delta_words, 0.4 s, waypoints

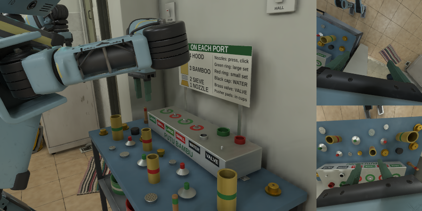R -70 239 873, 0 100 0, -61 1 79, 49. L -450 117 1198, 0 100 1, -66 -1 75, 110. Base. Camera 463, -2 30 95, 100 7 0

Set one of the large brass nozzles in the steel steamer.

R left 62 down 65 away 116 cw 5 L right 0 B500500500
